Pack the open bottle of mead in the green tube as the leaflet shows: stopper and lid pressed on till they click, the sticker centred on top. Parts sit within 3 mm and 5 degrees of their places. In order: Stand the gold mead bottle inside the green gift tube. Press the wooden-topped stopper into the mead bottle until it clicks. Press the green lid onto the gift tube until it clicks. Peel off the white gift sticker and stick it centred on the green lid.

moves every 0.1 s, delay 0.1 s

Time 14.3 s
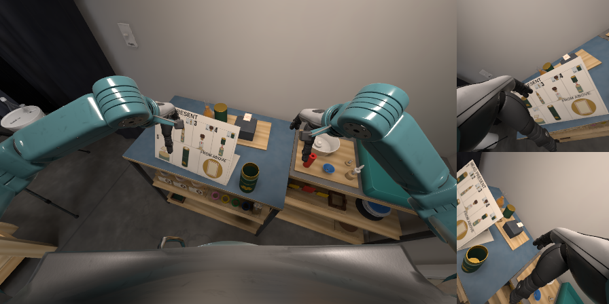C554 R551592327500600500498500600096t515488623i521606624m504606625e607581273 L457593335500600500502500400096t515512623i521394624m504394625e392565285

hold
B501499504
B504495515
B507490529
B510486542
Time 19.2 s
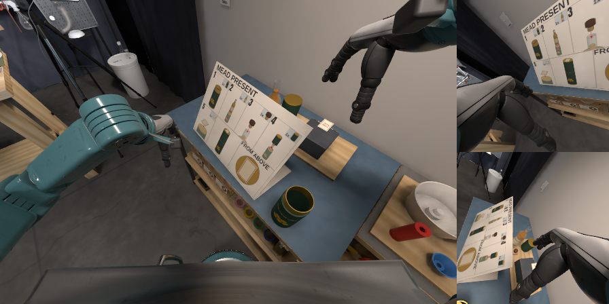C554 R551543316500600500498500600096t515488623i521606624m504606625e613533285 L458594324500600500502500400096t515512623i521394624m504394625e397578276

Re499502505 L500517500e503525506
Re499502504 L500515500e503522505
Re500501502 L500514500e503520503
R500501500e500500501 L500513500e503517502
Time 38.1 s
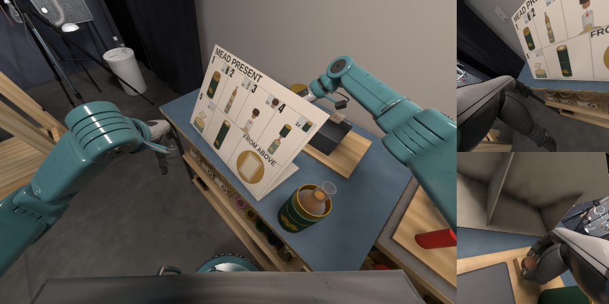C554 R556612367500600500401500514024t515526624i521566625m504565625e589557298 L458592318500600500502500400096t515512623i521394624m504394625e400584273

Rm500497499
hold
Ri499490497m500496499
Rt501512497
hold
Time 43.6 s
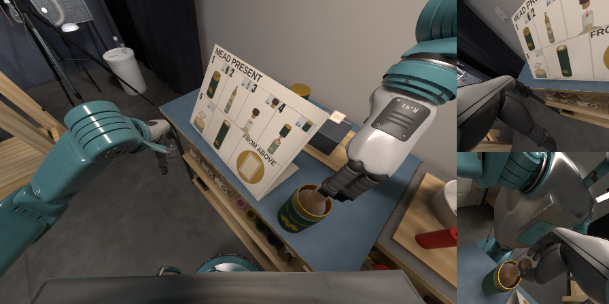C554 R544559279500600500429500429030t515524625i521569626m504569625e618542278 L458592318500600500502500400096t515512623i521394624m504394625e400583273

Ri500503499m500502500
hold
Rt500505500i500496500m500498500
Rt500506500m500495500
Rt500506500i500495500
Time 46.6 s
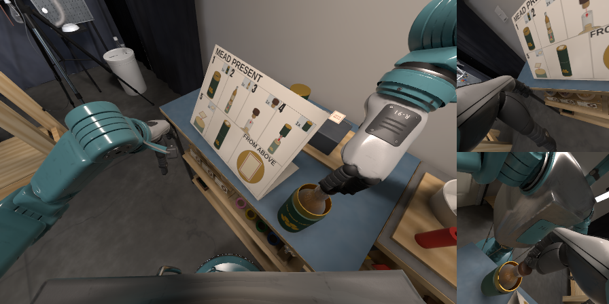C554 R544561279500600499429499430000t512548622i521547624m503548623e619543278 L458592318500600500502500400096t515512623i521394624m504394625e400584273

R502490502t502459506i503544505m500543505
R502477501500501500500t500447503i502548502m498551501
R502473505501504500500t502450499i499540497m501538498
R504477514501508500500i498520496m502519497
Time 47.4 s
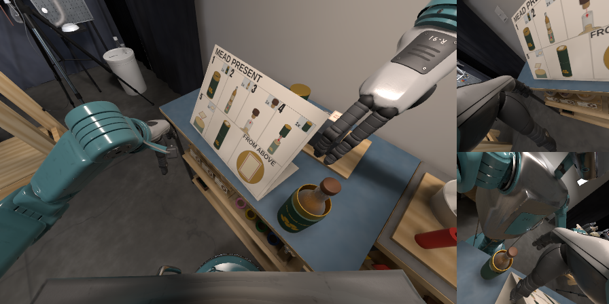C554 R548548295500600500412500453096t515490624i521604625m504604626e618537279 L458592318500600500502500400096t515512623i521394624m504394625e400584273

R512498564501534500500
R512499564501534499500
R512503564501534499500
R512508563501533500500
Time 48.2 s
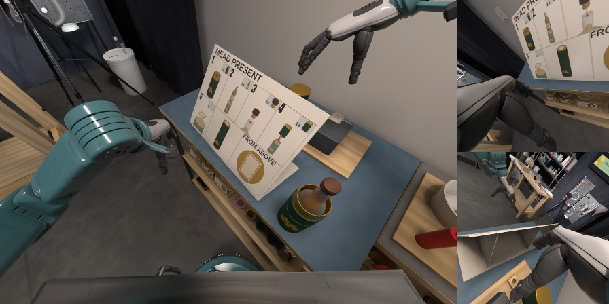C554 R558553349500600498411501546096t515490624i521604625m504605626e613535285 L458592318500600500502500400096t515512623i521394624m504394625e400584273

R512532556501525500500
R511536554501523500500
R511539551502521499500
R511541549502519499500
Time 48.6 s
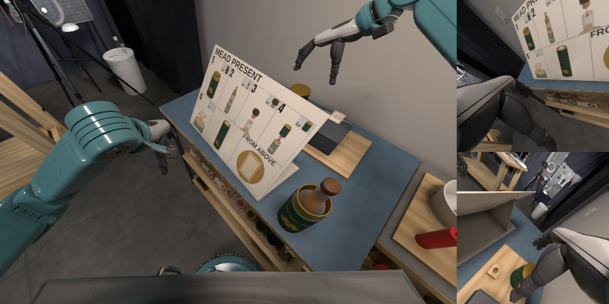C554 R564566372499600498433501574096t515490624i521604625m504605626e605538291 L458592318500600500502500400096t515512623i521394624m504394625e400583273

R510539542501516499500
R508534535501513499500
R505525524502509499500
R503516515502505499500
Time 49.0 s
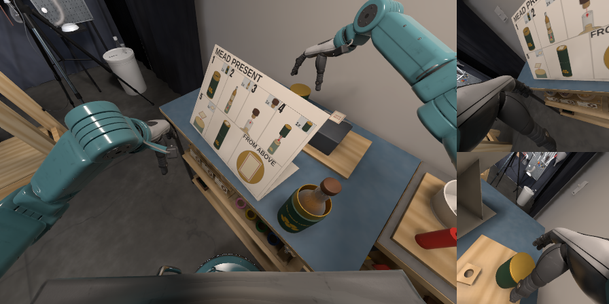C554 R568582389499600498451501587096t515490624i521604625m504605626e593541299 L458592318500600500502500400096t515512623i521394624m504394625e400583273

R502508507
R500502502501501500500
hold
hold
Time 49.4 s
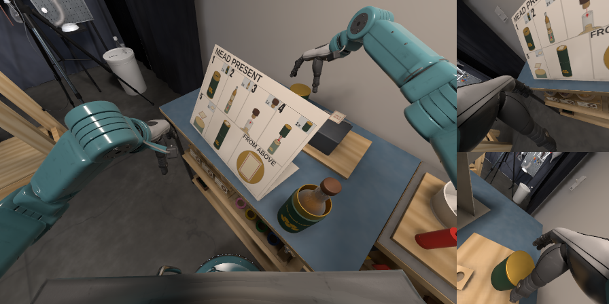C554 R568584392500600500454500589096t515490624i521604625m504605626e589542301 L458592318500600500502500400096t515512623i521394624m504394625e400583273

hold
R500507501t500506501i500493501m500496500
R499513501
R499519500
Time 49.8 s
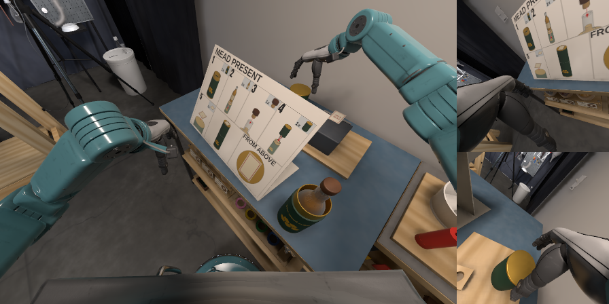C554 R569586392500600500454500589093t516493624i521600625m504603626e589543301 L458592318500600500502500400096t515512623i521394624m504394625e400583273

R499522500m500496500
R500520500t500503501i500498501m500499500
R500516500t500511501i500493501m500497500
R500508500t499500500i500501500m499500500
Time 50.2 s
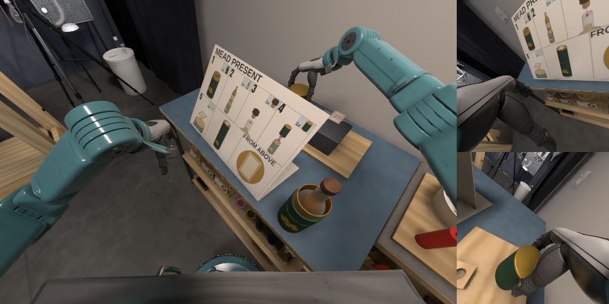C554 R568594392500600500454500589087t516496625i521597626m504599626e588547301 L458592318500600500502500400096t515512623i521394624m504394625e400583273

Rt500506501i500497500m500497500
R500500500t500507501i500496501m500497500
Rt500512501i500492501m500495500
Rt500513500i500491501m500495500
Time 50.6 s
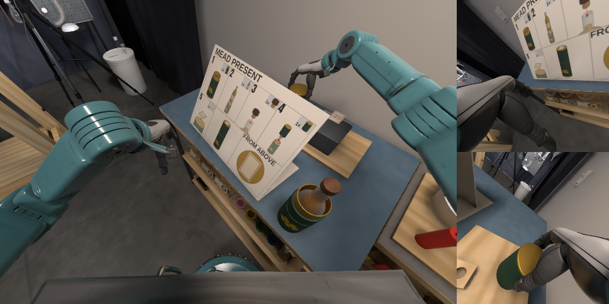C554 R568596392500600500454500589076t515503626i521593627m504596626e588548300 L458592318500600500502500400096t515512623i521394624m504394625e400583273

Rt501524499i499484500m500493500
Rt502527498i499482500m500493500
Rt503529497i499480499m500492499
Ri499480499m500492499
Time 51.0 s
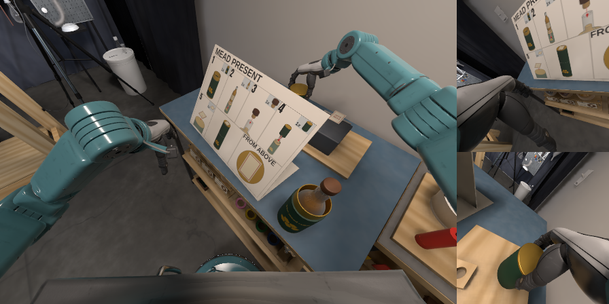C554 R568596392500600500454500589070t515507626i521591627m504592626e588548300 L458592318500600500502500400096t515512623i521394624m504394625e400583273

Rt502528496m500492499
hold
R500499500
R500494500
R500488500e502490502
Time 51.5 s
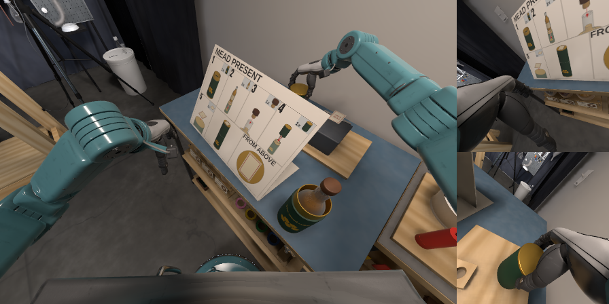C554 R568596392500600500454500589069t515507625i521590626m504591625e588548300 L458592318500600500502500400096t515512623i521394624m504394625e400583273

R500482500
R500478499500499500500
R499478494500498500500
R499478488500497500500
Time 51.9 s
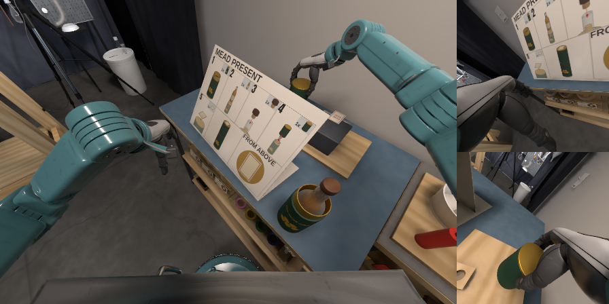C554 R568589392500600500454500589068t515507625i521590626m504591625e589544301 L458592318500600500502500400096t515512623i521394624m504394625e400584273

R498473477499493500500
R496464468499490500500
R495458461500488500500
R495455456500487500500
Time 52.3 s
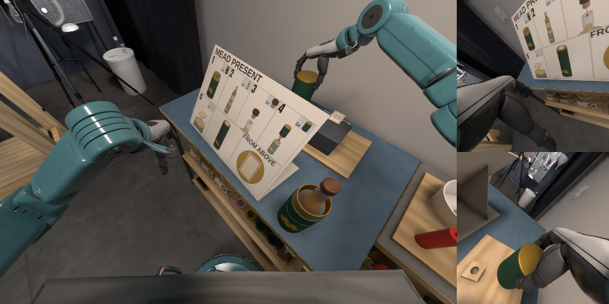C554 R567579384500600500447500585068t515507625i521590626m504591625e599541296 L458592318500600500502500400096t515512623i521394624m504394625e400584273

R495455455499487500500
R495454455499487500500e521483482
R495455454499486501500
R495455453499486501500
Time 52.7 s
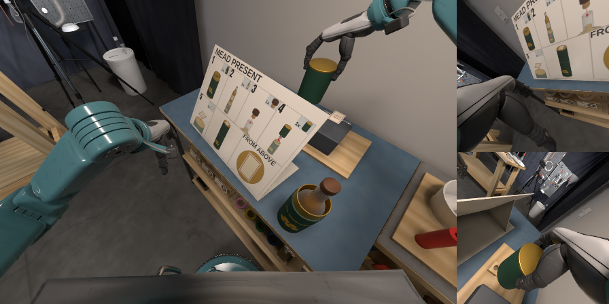C554 R565558364501600501431500572068t515507625i521590626m504591625e610535287 L458592318500600500502500400096t515512623i521394624m504394625e400584273

R494457453499485500500
R492459451499483500500
R491463448499481500500
R490467445499478500500e507488490
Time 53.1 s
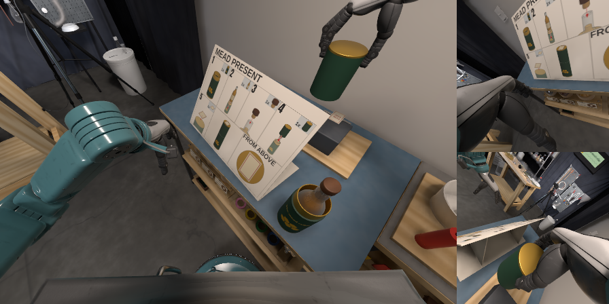C554 R562539343501600501416500555069t515507625i521590626m504591625e616530282 L458592318500600500502500400096t515512623i521394624m504394625e400584273

R488474443498475500500
R485481441498472500500
R483490440499469501500
R482498440499467501500
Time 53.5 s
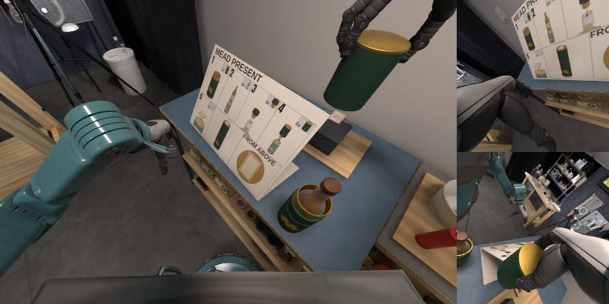C554 R557528318501600501402501522069t515507625i521590626m504591625e618526278 L458592318500600500502500400096t515512623i521394624m504394625e400583273

R482507442499466500500e500505501
R481514445498466500500e498505503
R482518452498469500500
R484520460499473501500
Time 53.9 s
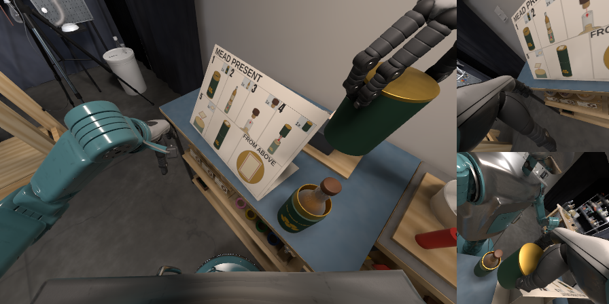C554 R549530293501600501404501473069t515507625i521590626m504591625e618528278 L458592318500600500502500400096t515512623i521394624m504394625e400583273

R488516473499480501500
R492510484498487501500
R496505493
R499501498
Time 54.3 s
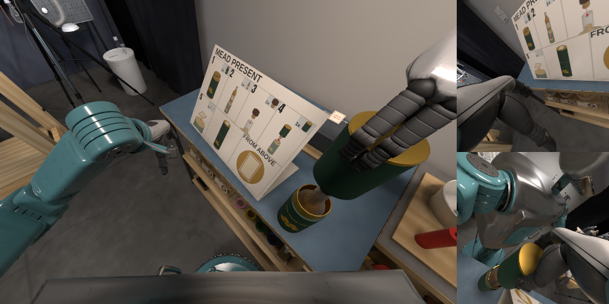C554 R544537281500600501416501445069t515507625i521590626m504591625e616531281 L458592318500600500502500400096t515512623i521394624m504394625e400584273

hold
hold
hold
R501506500
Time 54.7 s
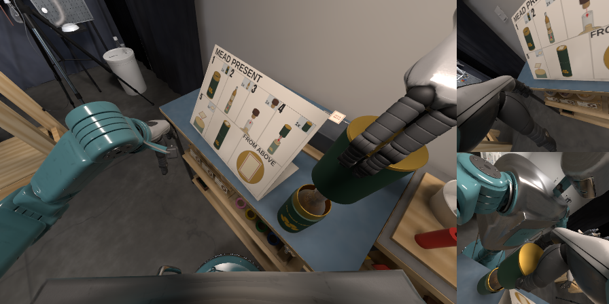C554 R544537280500600500417500444069t515507625i521590626m504591625e616532281 L458592318500600500502500400096t515512623i521394624m504394625e400584273

R502512500
R503520500500500501500
R502526500
R501530500
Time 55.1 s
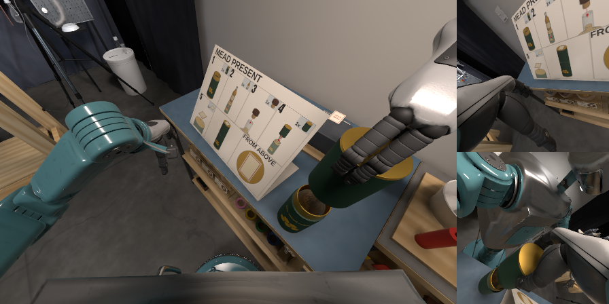C554 R545542280499600500417499445069t515507625i521590626m504591625e618535279 L458592318500600500502500400096t515512623i521394624m504394625e400584273

R500530500
R500526500
R500520500e506505491
R500514500
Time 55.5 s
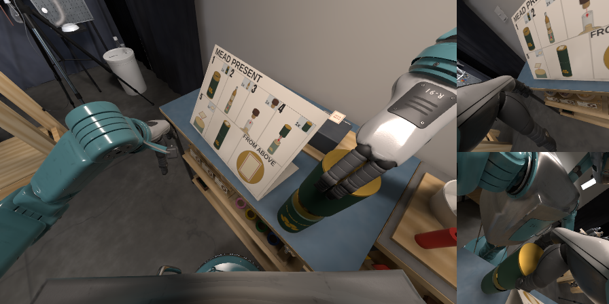C554 R545556280499600499417499444069t515506625i521590626m504591625e621541275 L458592318500600500502500400096t515512623i521394624m504394625e400584273

R500510500
R500508500
R500508500
R500510500
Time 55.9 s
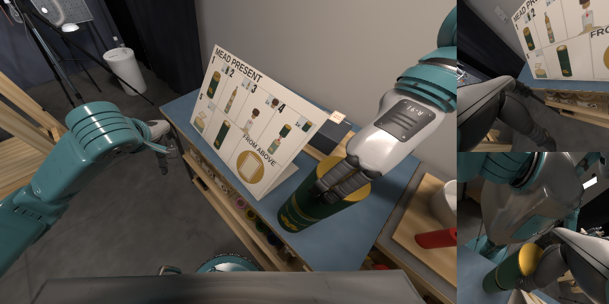C554 R545560280499600500417499444070t515506625i521591626m504591625e623542272 L458592318500600500502500400096t515512623i521394624m504394625e400584273

R500511500
R500510500
R501509500
R501508500
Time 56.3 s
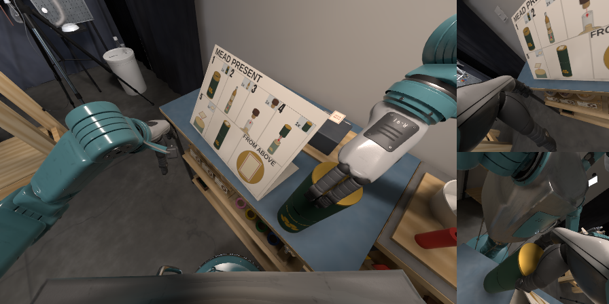C554 R545565280499600500417499444070t515506625i521591626m504591625e623544271 L458592318500600500502500400096t515512623i521394624m504394625e400584273

R500507500
R500509500
R501510500
hold
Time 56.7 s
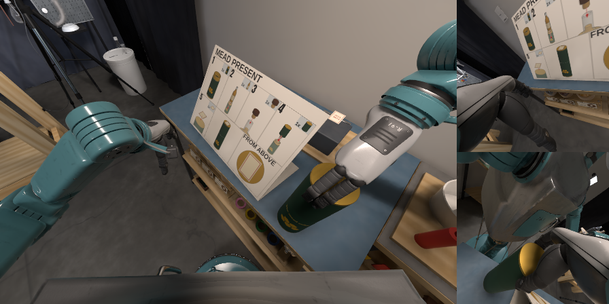C554 R545567280499600500417499445070t514505625i521590626m504591625e624545270 L458592318500600500502500400096t515512623i521394624m504394625e400584273

R501509500
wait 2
R501506500
R501502500
R500500500
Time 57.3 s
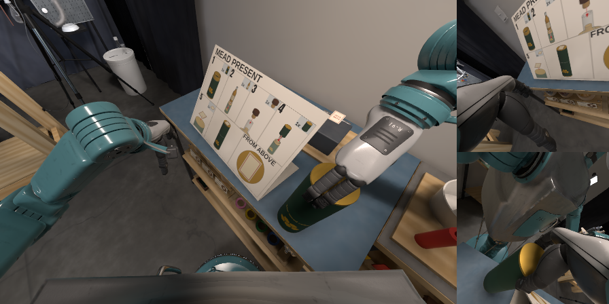C554 R545566280499600500417499445070t514506625i521590626m503591625e624545270 L458592318500600500502500400096t515512623i521394624m504394625e400584273

R500497500500499500500
hold
hold
R499499500t501522499i500486500m501494500
R499500500t500508500i500495500m500498500
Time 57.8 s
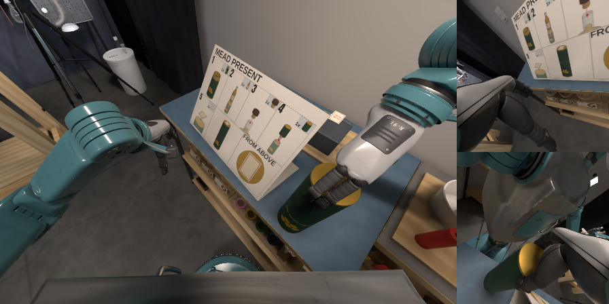C554 R545566280499600500417499444070t515505625i521590626m504591625e623545271 L458592318500600500502500400096t515512623i521394624m504394625e400584273

R500501500t500499500i500501500m500501500
Rt500499500m500501500
R500496500t500499500i500502500m500502500
R500488500t500498500i500502500m500502500
R500478500t500494500i500506500m500506500
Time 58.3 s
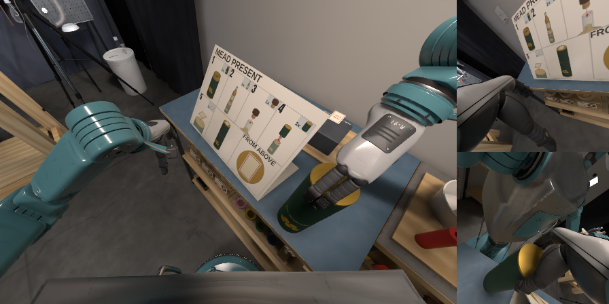C554 R545565280499600500417499444075t515503625i521593626m504593625e623544271 L458592318500600500502500400096t515512623i521394624m504394625e400584273

R500471500t500488499i500507500m500511500
R500475500i500507500
R500484500t501493499i500505499
R500492500
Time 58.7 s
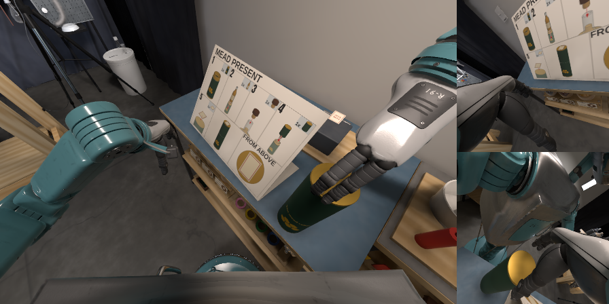C554 R545554280499600500417499444096t515491624i521602625m504604625e621541275 L458592318500600500502500400096t515512623i521394624m504394625e400584273

hold
Ri500503499
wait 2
Ri499503499m500493500
Rt500499500i497503499m501468494
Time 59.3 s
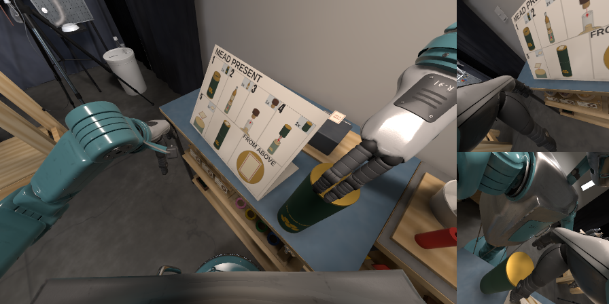C554 R545553280499600500417499444096t515490624i521602625m504605625e621540275 L458592318500600500502500400096t515512623i521394624m504394625e400584273

Rt500498500i496503499m501446472
Ri496502499m502451455
Rm499474462
Ri498504499
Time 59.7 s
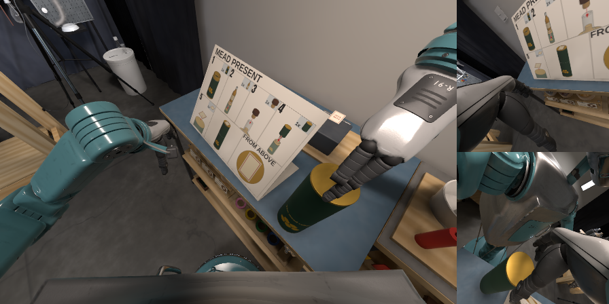C554 R545553280499600500417499444074t515489623i519602625m505553599e621540275 L458592318500600500502500400096t515512623i521394624m504394625e400584273

Ri498501499m501498491
Rm501499494
hold
hold
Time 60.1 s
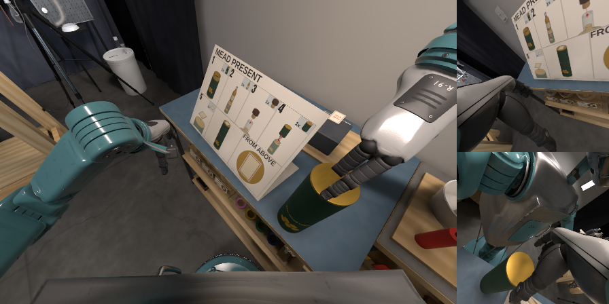C554 R545553280499600500417499444071t515488623i516605624m506544576e621540275 L458592318500600500502500400096t515512623i521394624m504394625e400584273

R502495502498504499500t500510502i500489502
R504489505496510497500t500516502i500483502
R510486511493518494500t500516501i500483501
R516488516490524492500t500512500i500487500
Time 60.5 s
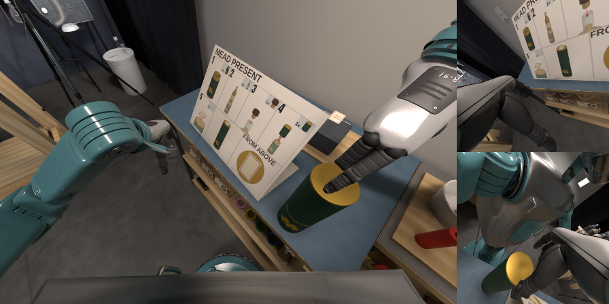C554 R545551281501600497413499450058t516496624i515595625m507544574e621539275 L458592318500600500502500400096t515512623i521394624m504394625e400584273

R520492521488528492500t500510500i500488500e508491488
R522497523488529492500t500513500i500487500e509493486
R524502525488529492500t500512500i500488500e509497486
R525505526488529493500t500510500i500488500
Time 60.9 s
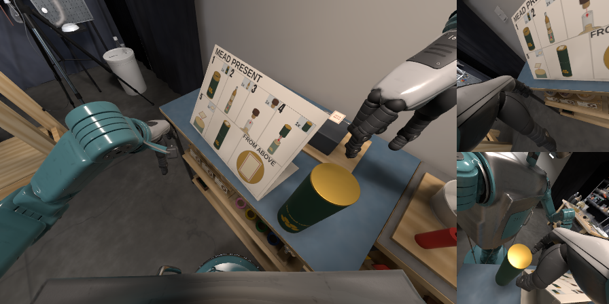C554 R554547289507597478401505487034t516512625i515578625m507544574e624535271 L458592318500600500502500400096t515512623i521394624m504394625e400584273

R527507526488529494500t500509500i500495500
R527509526488529495500t500508500i500495500
R528511527488530495500t500506498i501492498m500500499
R528512527488530496500t500501500i500498500m499500500
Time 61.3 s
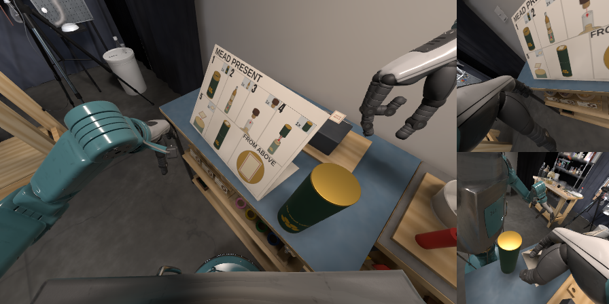C554 R565549299501590457405515529017t516524625i515568625m507544574e627535265 L458592318500600500502500400096t515512623i521394624m504394625e400583273

R529513527488529497500t500503499i500497499
R530514527488529497500t500513497i501489497m500500498
R530515527488530498500t500501500i499500500m500500501
R529516527488530499500t501507499i501494499m500500499
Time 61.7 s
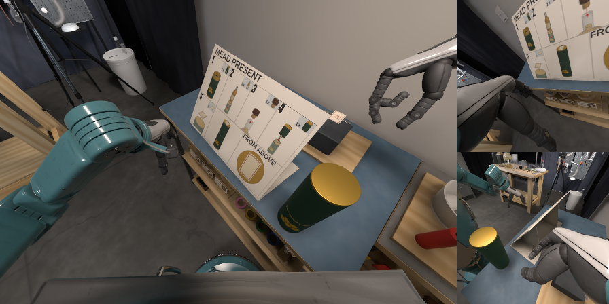C554 R577554310483581444428528563008t516530623i516561624m506544574e628536262 L458592318500600500502500400096t515512623i521394624m504394625e400583273

R529516526488530499500t500494502i499508502m500500501
R528517526488530500500
R527518526488530501500m500500501
R527519526488530502500e499500502
